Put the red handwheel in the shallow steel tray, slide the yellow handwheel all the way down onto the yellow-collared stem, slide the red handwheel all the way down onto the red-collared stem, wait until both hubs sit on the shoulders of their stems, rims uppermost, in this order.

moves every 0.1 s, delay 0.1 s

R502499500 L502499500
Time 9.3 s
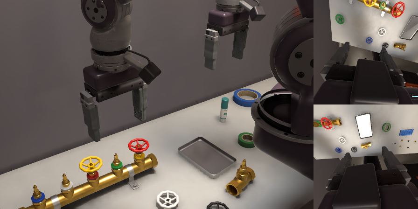C531 R540580432499600500578501563094e586472418 L480590375500600500578500563094e514473361

R507499504 L502502505
R515499510 L503507513500500500496
R523500517 L504514524500499500500
R529499523 L506519533500498500496
R533499526 L506523539500498501500
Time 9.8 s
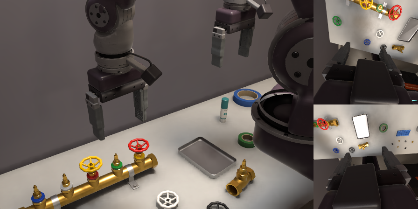C531 R547580437499600500578501563094e589471420 L480594381500600500577500563085e512475365

R535499527 L507525542500498501495
R535500526 L507527542501497500500
R535500526 L507528541501497500497
R534499526 L506529540501497500500
R534499525 L506530539501497500500
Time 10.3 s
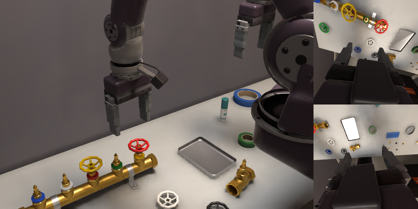C531 R565580452499600500578501563094e600468426 L484610405500600499574501567078e507490385

R530499522 L505532536
R524500517500500499500 L505532531501498501500
R515499511 L503529522
L502524512501499500497
R502499500 L501515505502500500497
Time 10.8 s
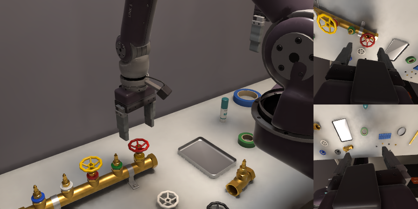C531 R575580461499600499578501563094e604468429 L486626419500600499572501570074e505505397

L500506501
hold
L501499499
hold
hold
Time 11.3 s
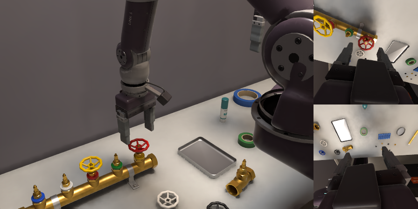C531 R576580460499600500578501563094e604468429 L486627419500600500572500570075e505506398

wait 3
R501499499
L501498499
R501498499
hold
R501499499
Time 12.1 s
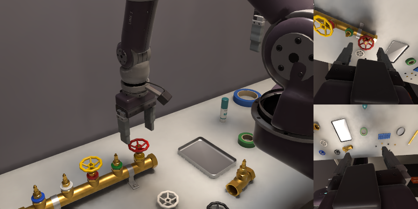C531 R576580460499600500578501563094e604467429 L486627419500600500572500570075e505506398

hold
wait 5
L501509500
L501519500
L501524500
L500521500
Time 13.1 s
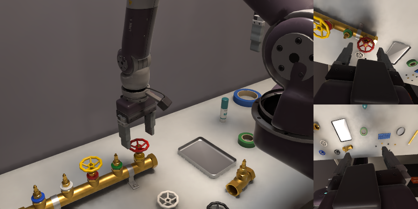C531 R576580460499600500578501563094e604467429 L486634419500600500572500570075e503511399

L501515499
L501509499
hold
hold
hold
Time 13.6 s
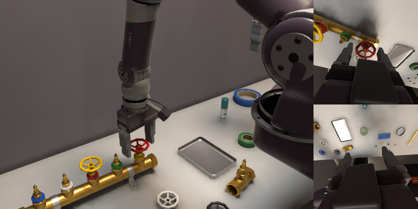C531 R576580460499600500578501563094e604467429 L486638419500600500572500570075e502516400

L501499499500500500472
hold
hold
hold
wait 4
L500493500
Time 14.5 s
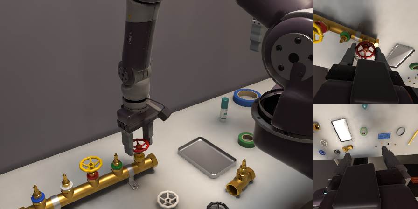C531 R576580460499600500578501563094e604467429 L486638419500600500572500570058e502516400

L501485500
L503476500
L507471502
L522474508
L539480514
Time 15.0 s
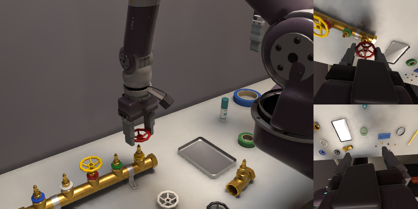C531 R575580460499600500578501563094e604467429 L489628421500600500572500570058e507506399

L549488518
L552493519
L552498519
L552502518
L551508518
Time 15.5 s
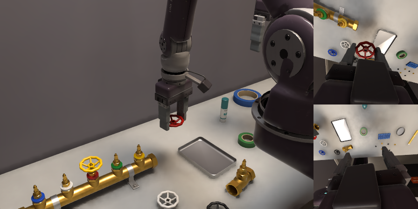C531 R576580460499600500578501563094e604467429 L515625430499600500572501570058e525502407

L549515518
L544525516
L536535514
L526542509
L516544505501500500500
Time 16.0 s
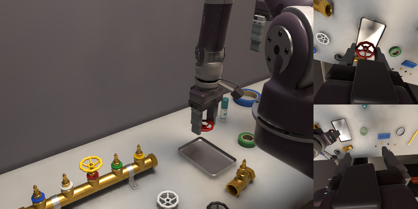C531 R576580461499600500578501563094e604467429 L535639438500600499572501570058e539515417

R500499498 L508538502
L504527500
L501514499
hold
L500500498
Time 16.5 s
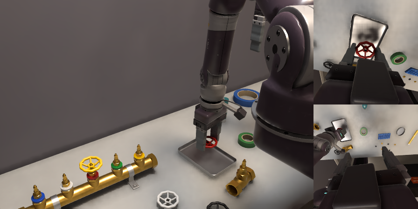C531 R576580460499600500578501563094e604467429 L537652439500600500572500569058e540527420

hold
hold
hold
L501508498
L501516497
L501520497
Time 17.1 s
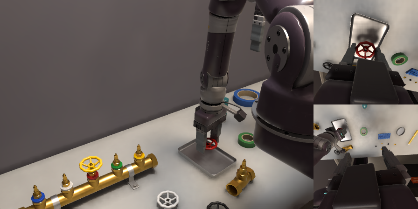C531 R576580460499600500578501563094e604467429 L538655438500600500572500569058e540530421

L500518498
L500514498
L500509498
L501504499
L501502499500500500514
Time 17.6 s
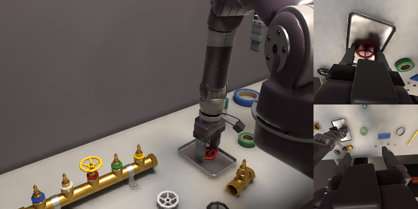C531 R576580460499600500578501563094e604467429 L538662438500600500572500570058e540537421

L500500499500500500510
L500500499
hold
hold
hold
L500487499
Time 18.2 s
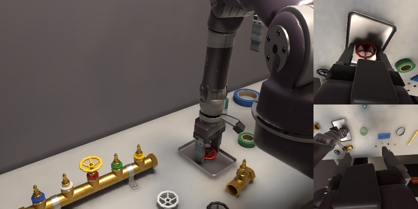C531 R576580460499600500578501563094e604467429 L538662438500600500572500570068e540537421

L499474499500500500508
L497460498
L493451495
L486448492
L478451488
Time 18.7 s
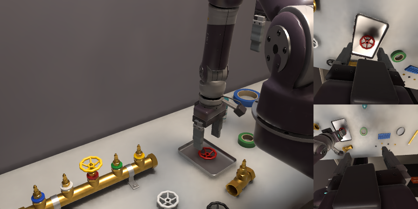C531 R576580460499600499578501563094e604467429 L535642437500600501572500569076e538518417

L468458483
L460465480
L454474477
L451481476
L450488475
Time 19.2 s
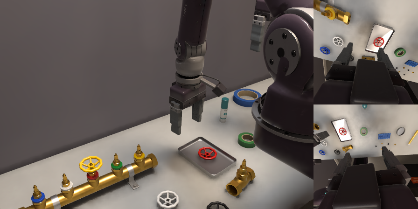C531 R576580460499600500578501563094e604467429 L517627428500600501572500569076e527504409

L449493474
L449497474
L448498474
L448499475
L448500474
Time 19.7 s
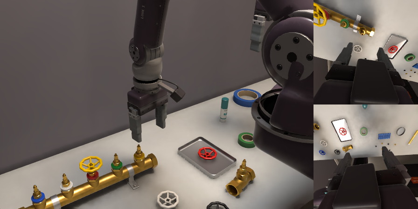C531 R576580460499600500578501563094e604467429 L488624415500600500572499569076e506502395

L447502475
L448503475
L450505475
L454508477
L466512483
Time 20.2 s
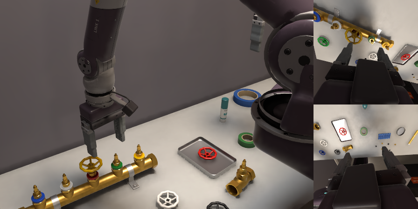C531 R576580460499600500578501563094e604467429 L462627403500600500572500569076e491509384

L480514489
L492509495
L498503498
hold
hold
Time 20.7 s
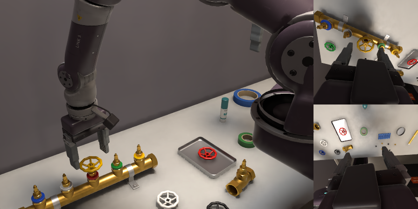C531 R576580460499600500578501563094e604467429 L457631400500600500572500570076e488514382

L500499500500500500500
hold
hold
hold
hold
L501505500
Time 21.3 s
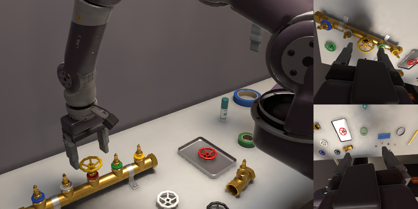C531 R575580460499600500578501563094e604467429 L456631400500600500572500570076e488514382

L500512500
L500514500
L500511500
L501508499
L501506499
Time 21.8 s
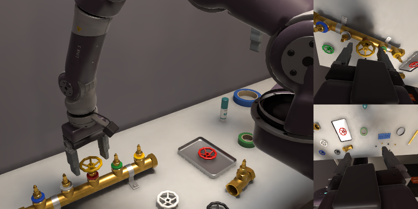C531 R575580460499600500578501563094e604467429 L456637401500600500572500570076e486519383

hold
hold
hold
L501499500500500500471
hold
hold
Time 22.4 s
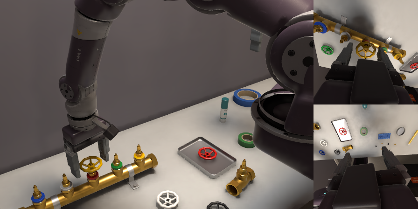C531 R576580460499600500578501563094e604467429 L456638401500600500572500570058e486520383

hold
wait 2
L501493500
L502485500
L503477500
L507473503
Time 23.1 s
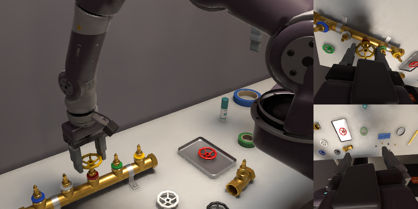C531 R575580460499600500578501563094e604467429 L456633401500600500572500570058e488516383

L521477512
L535484522
L544492528
L546497529
L546502528
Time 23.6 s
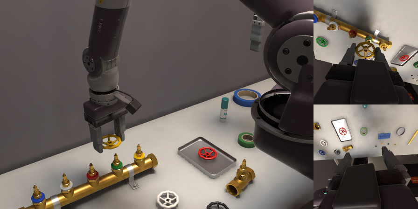C531 R576580460500600500578501563094e604467429 L470626410499600500572501570058e495508388

L541506525
L530512517
L517514509
L507510504
L502503501
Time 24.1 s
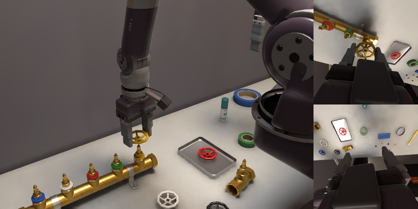C531 R576580460499600500578501563094e604467429 L486632419500600500572500570058e504510399

hold
hold
L501502499
L500505499
L500507499
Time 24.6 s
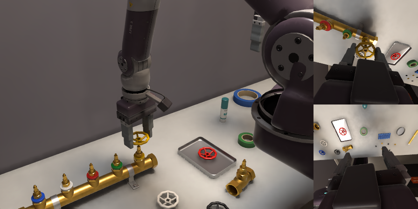C531 R576580460499600500578501563094e604467429 L486633419500600500572500570058e504511399

L500506500
L501505499
L501503499
L501501499
L501501499
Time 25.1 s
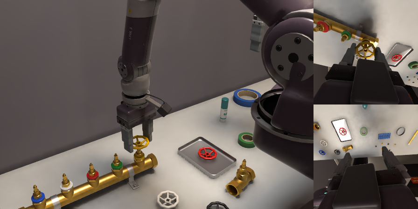C531 R576580460499600500578501563094e604467429 L486636419500600500572500570058e503514399

L501501499
L501501499
hold
hold
hold
L501502499
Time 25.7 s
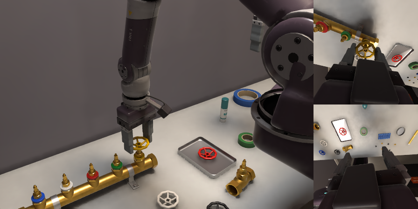C531 R576580460499600500578501563094e604467429 L486637419500600500572500570058e503514400

L501504499
L501504499
L501502499
L501501499
L501501499500500500518
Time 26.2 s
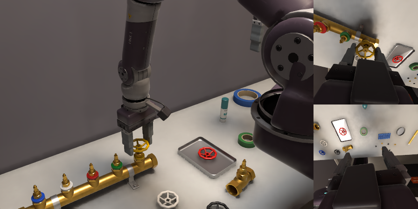C531 R576580460499600500578501563094e604467429 L486638419500600500572500570058e503516400

hold
hold
L500499500
hold
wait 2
L501487499
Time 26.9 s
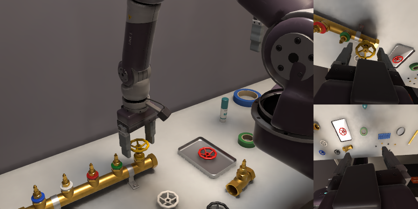C531 R576580460499600500578501563094e604467429 L486639419500600500572500570076e503516400

L504474501
L518468506
Re500501501 L534471511e525471509
L547479516
L553487519500500500500
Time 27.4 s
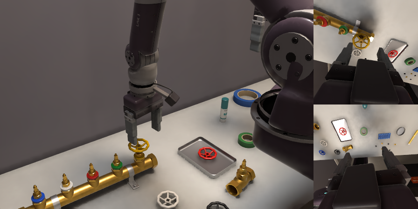C531 R576580460499600500578501563094e604467429 L495626422500600500572500570076e513503402

L556495520
L555500520
L555508519
L552517518
L546530516
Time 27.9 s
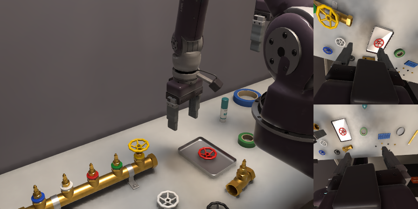C531 R576580460499600500578501563094e604468429 L520626432499600500572501570076e528503409

L537540513
L526547509
L517549506
L509542502
L504530500
